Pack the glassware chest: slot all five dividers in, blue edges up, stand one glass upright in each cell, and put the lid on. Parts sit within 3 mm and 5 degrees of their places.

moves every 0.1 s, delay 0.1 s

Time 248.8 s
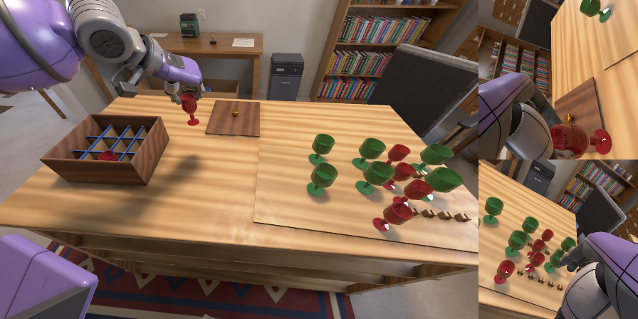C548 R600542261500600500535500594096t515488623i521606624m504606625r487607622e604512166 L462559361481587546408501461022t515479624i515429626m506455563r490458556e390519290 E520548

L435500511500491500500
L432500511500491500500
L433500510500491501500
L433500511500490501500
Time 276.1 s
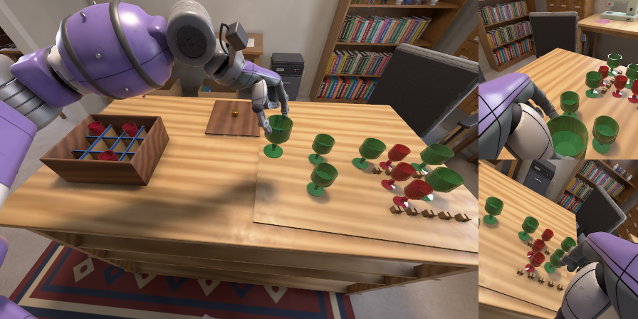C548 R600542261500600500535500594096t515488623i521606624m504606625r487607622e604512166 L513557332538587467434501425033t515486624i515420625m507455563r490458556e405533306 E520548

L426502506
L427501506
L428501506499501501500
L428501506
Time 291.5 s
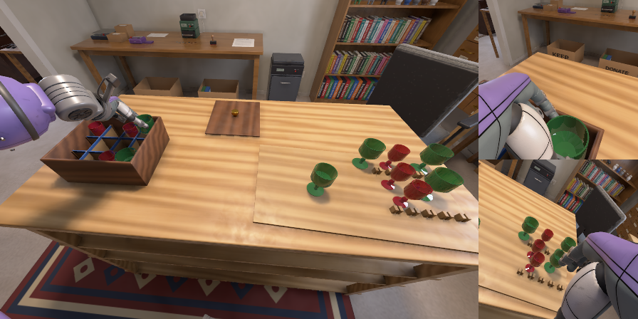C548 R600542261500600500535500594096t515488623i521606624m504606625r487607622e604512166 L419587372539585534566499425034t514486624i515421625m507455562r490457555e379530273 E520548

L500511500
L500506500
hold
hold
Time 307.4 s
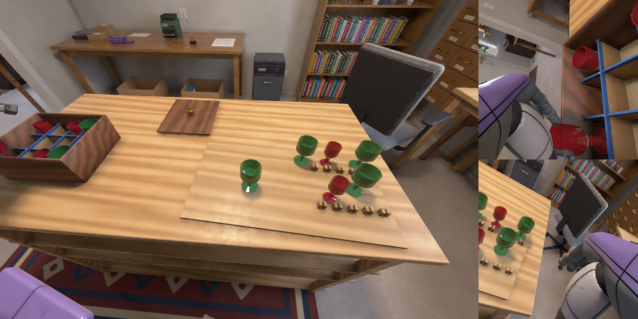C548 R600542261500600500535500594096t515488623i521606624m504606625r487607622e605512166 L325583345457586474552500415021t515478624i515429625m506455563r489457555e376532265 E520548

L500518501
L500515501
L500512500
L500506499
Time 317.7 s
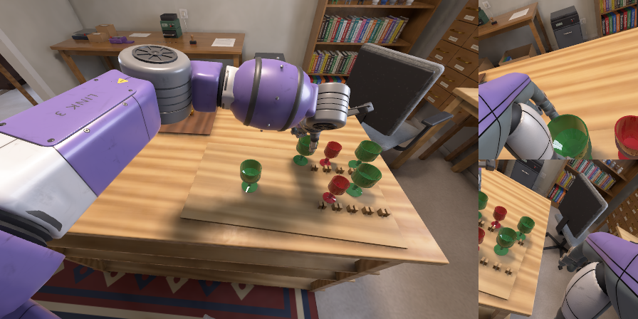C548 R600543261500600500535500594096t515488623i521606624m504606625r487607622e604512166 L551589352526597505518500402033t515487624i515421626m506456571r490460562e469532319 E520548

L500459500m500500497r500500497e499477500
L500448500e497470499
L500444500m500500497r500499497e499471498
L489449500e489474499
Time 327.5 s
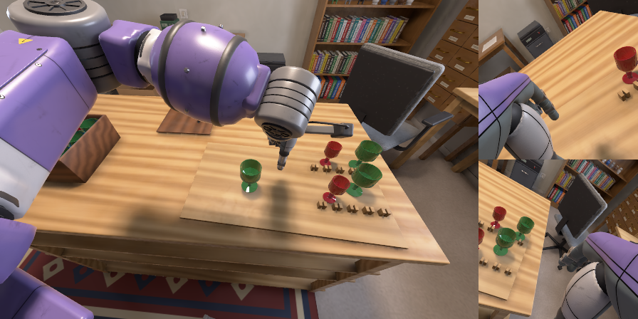C548 R600542261500600500535500594096t515488623i521606624m504606625r487607622e605512166 L533579325504600499475500403039t515490625i515416625m506456574r490459566e453519320 E520548

L568499481501516502500e559500494
L564502481501515502500e556501490
L555502485501513501500
L537505491501509500500
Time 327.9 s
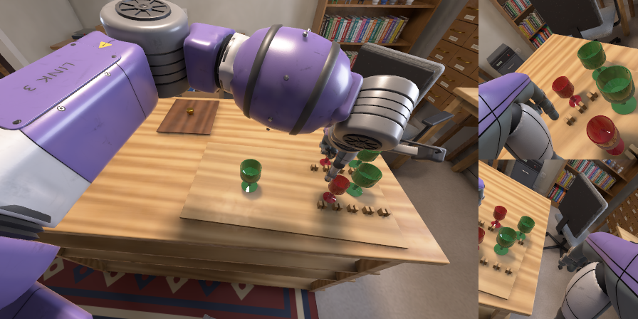C548 R600542261500600500535500594096t515488623i521606624m504606625r487607622e604512166 L559580317500600499455499411039t515490625i515416625m506456574r490459566e476520317 E520548

L520509495501505500500
L507507499
hold
hold
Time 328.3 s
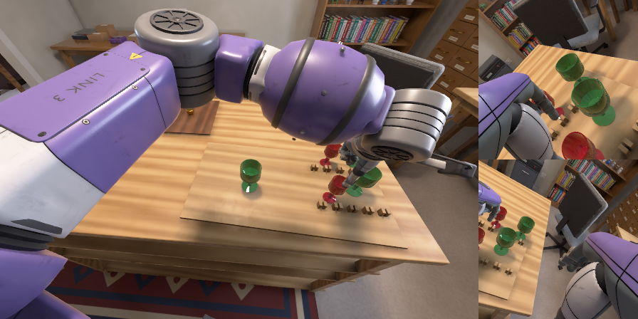C548 R600542261500600500535500594096t515488623i521606624m504606625r487607622e605512166 L565582316500600500451500413039t515490625i515416625m506456574r490459566e481522315 E520548

hold
Lt500496500i500504500
hold
Lt500501500i501500500
Lt500496500i501504500
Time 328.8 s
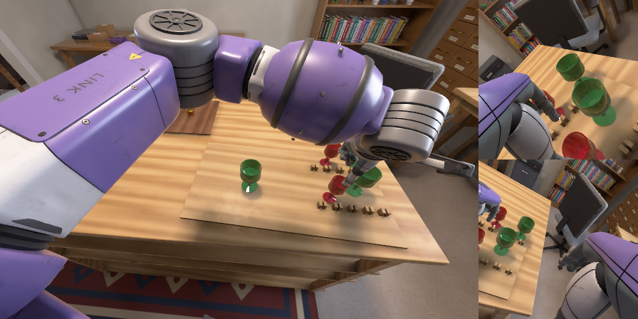C548 R600542261500600500535500594096t515488623i521606624m504606625r487607622e605512166 L565582316500600500451500413036t515488625i515419625m506456574r490459566e480522315 E520548

Lt500499500i500501500
L500500500500501500500t500498500i500503500
Li499500500
hold
L500504500i500499500
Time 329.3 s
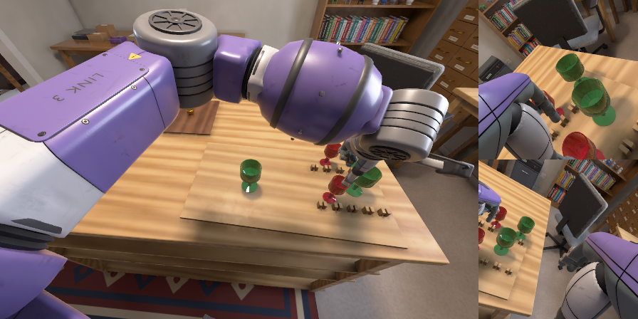C548 R600542261500600500535500594096t515488623i521606624m504606625r487607622e604512166 L565582316500600500450500413032t515486625i515421625m506456574r490459566e480522315 E520548

L500511500
L500516500
L500518500
L500518500
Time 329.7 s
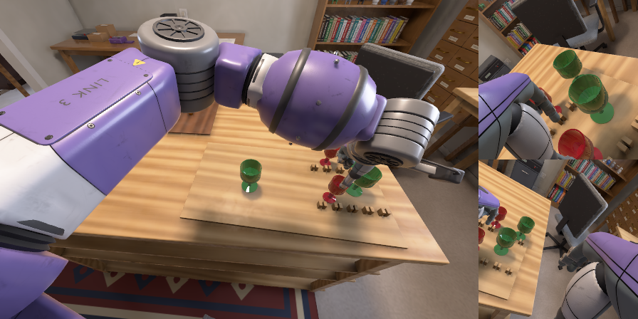C548 R600542261500600500535500594096t515488623i521606624m504606625r487607622e605512166 L565587316500600500450500413033t515486625i515421626m506456574r490459566e481525315 E520548

L500516500e503506499
L500511500
hold
hold
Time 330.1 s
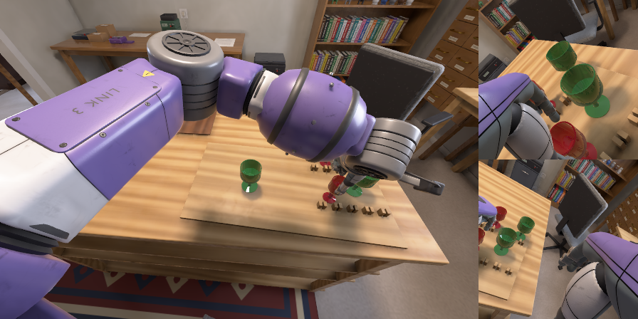C548 R600543261500600500535500594096t515488623i521606624m504606625r487607622e604512166 L565593316500600500450500413033t515486625i515421626m506456574r490459566e481527315 E520548

hold
Lt500495500i500505500
hold
Lt500495500i500505500
Lt500495500i500505500
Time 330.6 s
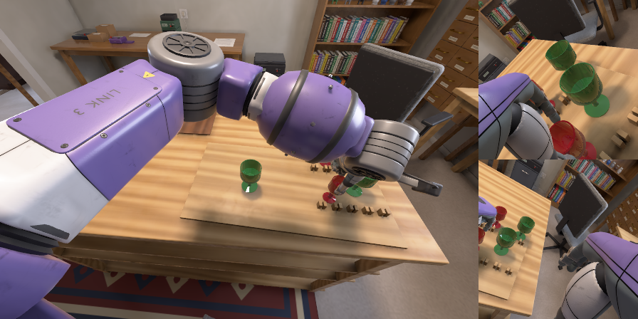C548 R600543261500600500535500594096t515488623i521606624m504606625r487607622e604512166 L565593316500600500450500413028t515483625i515424626m506456574r490459566e481528315 E520548

Li500505500
Lt500500499i500501500
Lt500495499i500505499
Lt501490498i501510498m500500497r500500497
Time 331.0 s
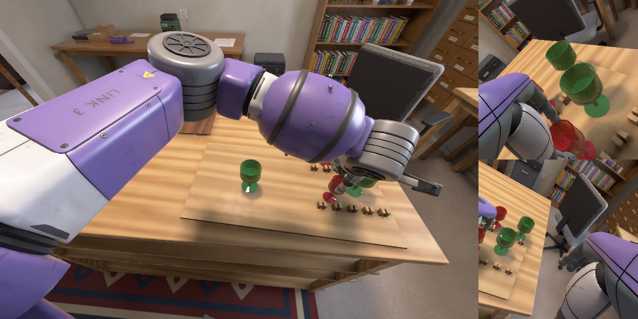C548 R600543261500600500535500594096t515488623i521606624m504606625r487607622e605512166 L565593316500600500450500413024t515481624i515427626m506456574r490459566e481528315 E520548

Lt501486498i502513497
Lm500500497r500500497
L500495500i501513497m500500497r500500497
L500486500t501487497m500500497
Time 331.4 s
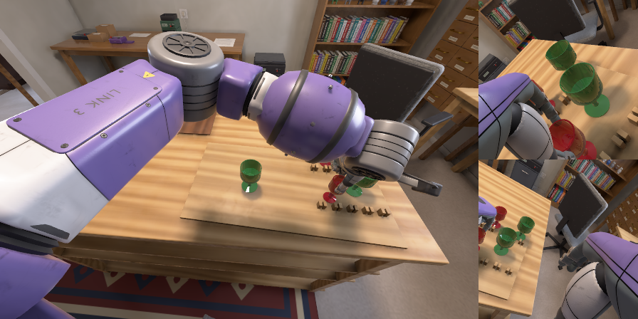C548 R600543261500600500535500594096t515488623i521606624m504606625r487607622e604512166 L565592316500600500450500413022t515480624i516428625m506456570r490459562e481527315 E520548

L500472500m500500497r500500497
L500458500m500500497r500500497
L500448500e496469498
L499443500m500500497r500499497e496468498
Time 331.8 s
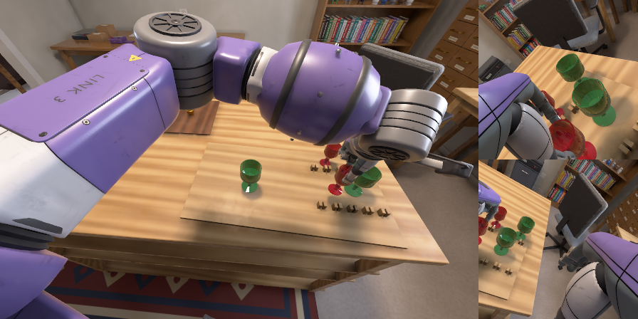C548 R600543261500600500535500594096t515488623i521606624m504606625r487607622e605512166 L565577316500600500450500413022t515480624i515428625m507456566r490459558e480519315 E520548

L488448503500498500500e486470499
L467463509500496500500e469479505
L448478515500494500500m500499498r500499499e453487509
L438491518499492500500e444494509
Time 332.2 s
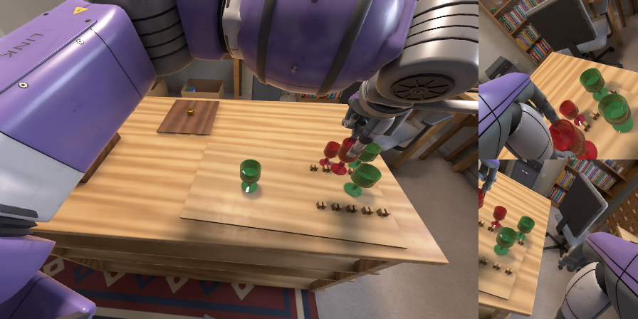C548 R600542261500600500535500594096t515488623i521606624m504606625r487607622e604512166 L553560319500600501454501411022t515480624i515428625m507456564r490458556e468509317 E520548

L432498519499491500500e438498506
L431501519500491500500
L431502519500492501500
L431502519500491501500
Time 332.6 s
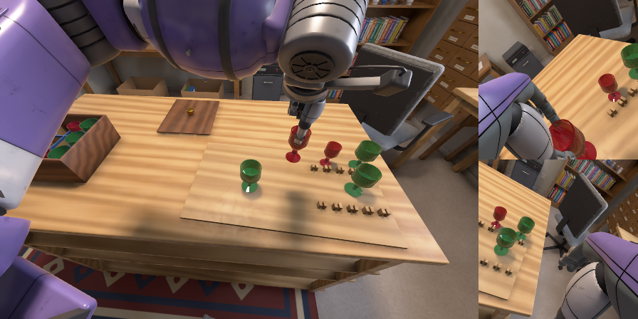C548 R600542261500600500535500594096t515488623i521606624m504606625r487607622e604512166 L525559327501600501466501406023t515480624i515428625m507455563r490458556e441510318 E520548

L431501519499491501500e435506485
L433501519499492501500e438508480
L433501519500492501500e440511475
L433501519500492501500e443513470
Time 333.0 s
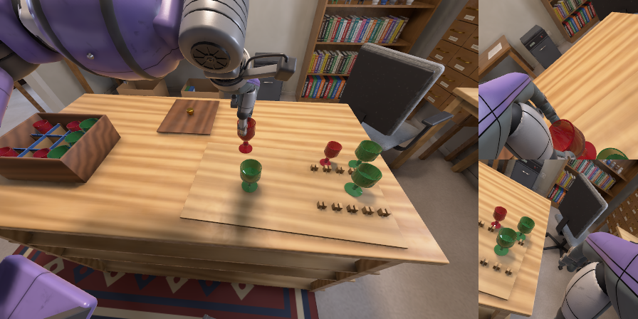C548 R600543261500600500535500594096t515488623i521606624m504606625r487607622e604512166 L497560335501600500477501403023t515480624i515428625m507455563r490458556e414514310 E520548

L433501518500491501500e447513466
L433500518500491500500e451514462
L433500517500492500500
L431501516500492501500
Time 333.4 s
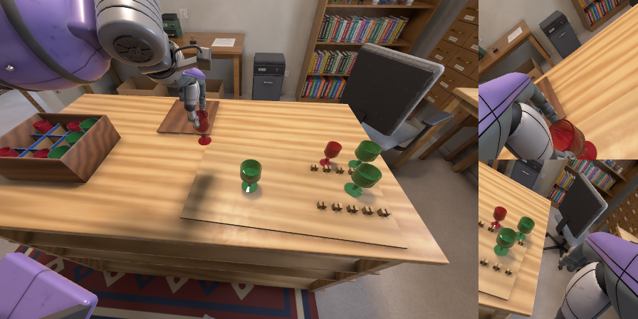C548 R600543261500600500535500594096t515488623i521606624m504606625r487607622e604512166 L469560343501600500489500401023t515480624i515428625m507455563r490458556e393521295 E520548

L431501514500491501500
L432500512500491500500
L430500511500491500500
L430500509500492501500t500487498r500499500
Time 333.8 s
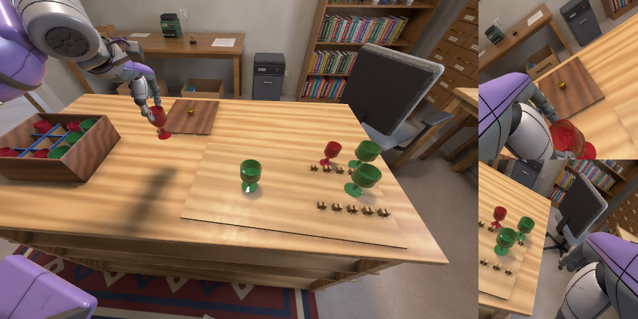C548 R600543261500600500535500594096t515488623i521606624m504606625r487607622e604512166 L443560348501600500500500400023t515480624i515428625m507455563r490458556e384526282 E520548

L430500509500491501500
L431500509500491501500e490511472
Re501503501 L430500510500491500500e493512477
L431501509500492500500e495510481
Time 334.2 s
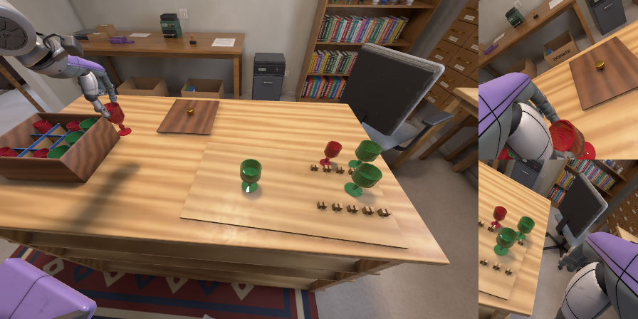C548 R600542261500600500535500594096t515488623i521606624m504606625r487607622e605512166 L410560352500600500514500401023t514480624i515428625m507455563r490457556e376531265 E520548

L431500510501491501500e497505487
L430501509500491501500e498503492
L430500510500491501500e499500497
L432500509501492501500e501499503
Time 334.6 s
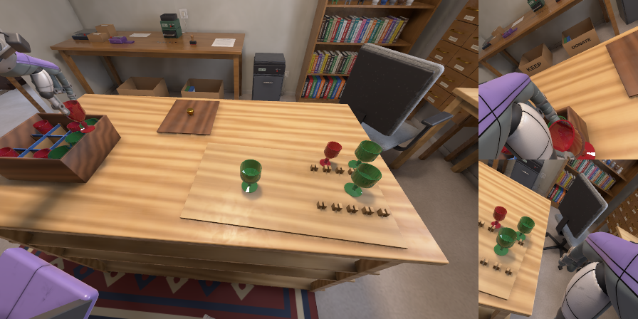C548 R600543261500600500535500594096t515488623i521606624m504606625r487607622e605512166 L381561356500600500526500403023t514480624i515428625m507455563r490457556e376533262 E520548

L436500509501492501500
L443501508501493500500
L456506507500494501500
L476511505
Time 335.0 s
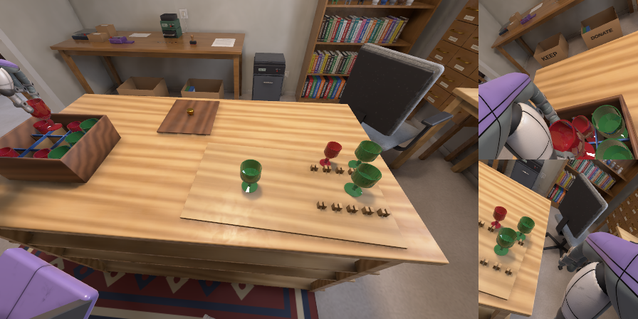C548 R600543261500600500535500594096t515488623i521606624m504606625r487607622e605512166 L357562360501600500536500407023t514480624i515428625m507455563r490457556e377532265 E520548

L491511503500498501500
hold
hold
hold
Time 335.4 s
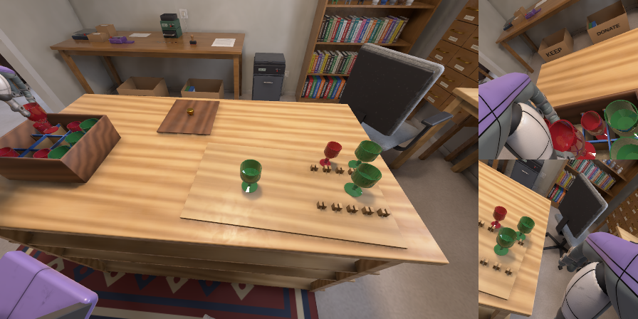C548 R600543261500600500535500594096t515488623i521606624m504606625r487607622e605512166 L355565360500600500537500407023t514480624i515428625m507455563r490457556e377532266 E520548

hold
L500500500
L500501500
L500507499501500500500
L500515499501500499500
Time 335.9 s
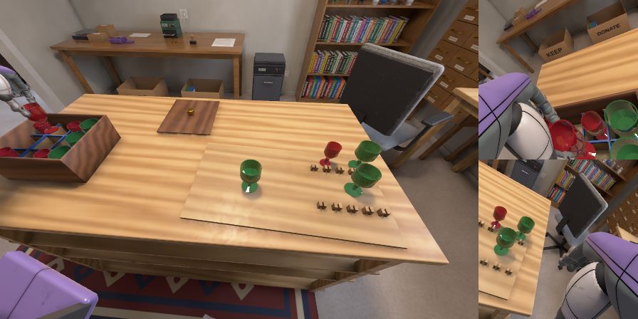C548 R600543261500600500535500594096t515488623i521606624m504606625r487607622e605512166 L355566360500600500537500407023t514480624i515428625m507455563r490457556e376532265 E520548

L500524499
L500530499
L500533499
L500531500e500504499
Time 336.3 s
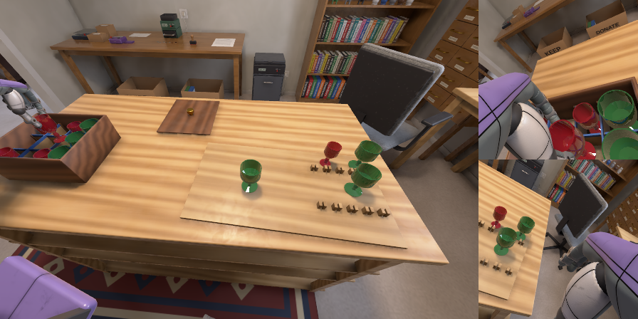C548 R600543261500600500535500594096t515488623i521606624m504606625r487607622e605512166 L355578360500600501537500407023t514480624i515428625m507455563r490457556e376533263 E520548

L500528500e500504500
L500524500e501505500
L500520500e500502501
L500518501
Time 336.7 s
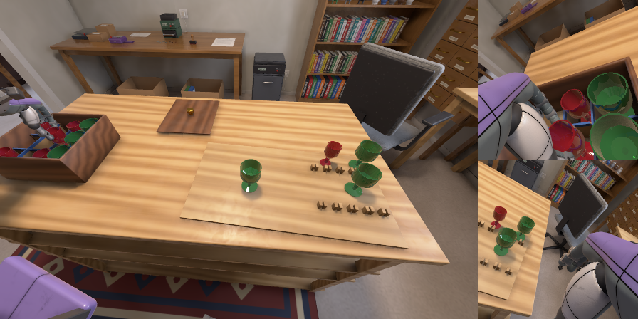C548 R600542261500600500535500594096t515488623i521606624m504606625r487607622e605512166 L355588360501600501537501407023t514480624i515428625m507455563r490457556e376534263 E520548

L500515500
L500511500
L500506499
L500502500
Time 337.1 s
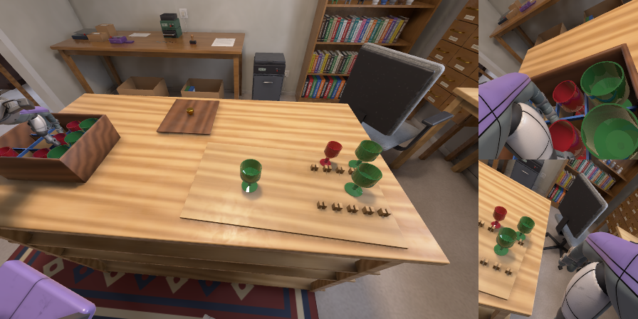C548 R600542261500600500535500594096t515488623i521606624m504606625r487607622e605512166 L355592360501600501537500407023t514480624i515428625m507455563r490457556e376534264 E520548

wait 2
Lt501493499i501506499
Lt500499500i500500501
Lt500501500i500499500
Lt500502500i500499500
Lt500502500i500498499
Lt500503500
Lt500502500i500498500
Lm500501504r500502504
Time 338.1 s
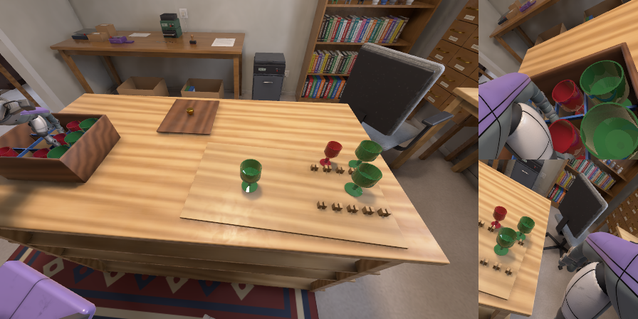C548 R600542261500600500535500594096t515488623i521606624m504606625r487607622e605512166 L355593360501600501537500407028t514484624i514425625m507455563r490457556e376534264 E520548

Lm500501506r500503506
Lt501500500m500500506r500503507
Li501499500m500500506r500501506
Lm500500505r500500504
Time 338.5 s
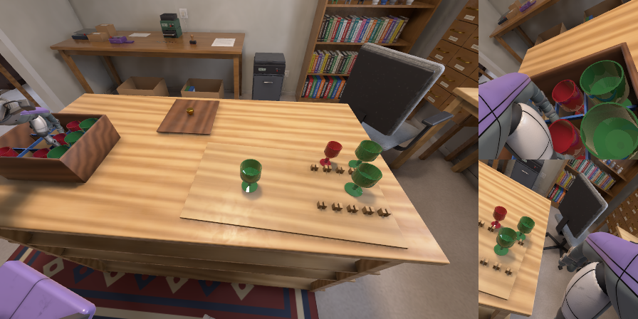C548 R600542261500600500535500594096t515488623i521606624m504606625r487607622e605512166 L355593360501600501537501407029t515484624i515424625m507456570r490460563e376534264 E520548

Lm500501504
L500495500t500505500i500494500r500500501
L500487500t500510500i500490500m500500501r500500501
L505475500
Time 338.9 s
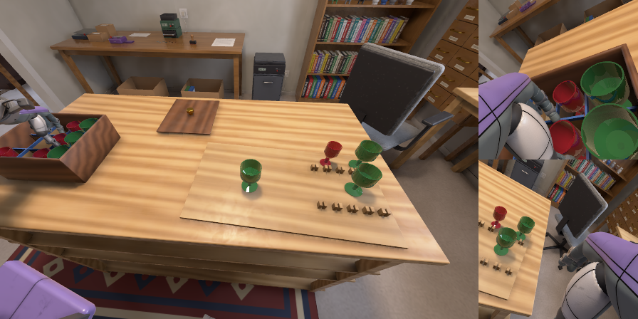C548 R600542261500600500535500594096t515488623i521606624m504606625r487607622e605512166 L355591360501600501537500407032t515486624i515420625m507457574r490460565e376534264 E520548

L512465500
L528468500500501500500
L548481499
L562494498e500501497
